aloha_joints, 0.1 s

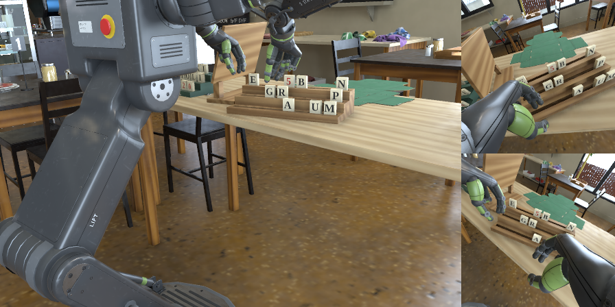R joints 112 63 -123 139 -130 46 -90, 384 -140 940, -5 35 -94, 99 15 0, 30, tips 15 24 125, 24 69 125, 6 69 125, -10 40 66, -21 39 59. L joints 70 38 -75 124 41 -84 97, 458 48 939, 5 -33 -94, -99 -16 1, 31, tips 15 -24 125, 23 -70 125, 7 -69 125, -10 -41 66, -21 -39 59. Torso joints 393. Base. Camera -617 -853 1127, 71 63 -32, 65 -76 -4
[1.226, 0.657, -1.306, 2.166, 0.713, -1.474, 1.694, 0.32, 0.015, -0.024, 0.125, 0.023, -0.070, 0.125, 0.007, -0.069, 0.125, -0.010, -0.041, 0.066, -0.021, -0.039, 0.059, 1.961, 1.108, -2.155, 2.419, -2.265, 0.794, -1.570, 0.31, 0.015, 0.024, 0.125, 0.024, 0.069, 0.125, 0.006, 0.069, 0.125, -0.010, 0.040, 0.066, -0.021, 0.039, 0.059, 0.393, 0.000, 0.000, 0.000]

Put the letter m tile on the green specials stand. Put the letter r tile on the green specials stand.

[1.224, 0.661, -1.304, 2.167, 0.714, -1.470, 1.692, 0.32, 0.015, -0.024, 0.125, 0.023, -0.070, 0.125, 0.007, -0.070, 0.125, -0.010, -0.041, 0.066, -0.021, -0.039, 0.059, 1.960, 1.102, -2.153, 2.418, -2.266, 0.797, -1.566, 0.32, 0.015, 0.024, 0.125, 0.024, 0.069, 0.125, 0.006, 0.069, 0.125, -0.010, 0.040, 0.066, -0.022, 0.039, 0.059, 0.393, -0.006, -0.021, 0.000]
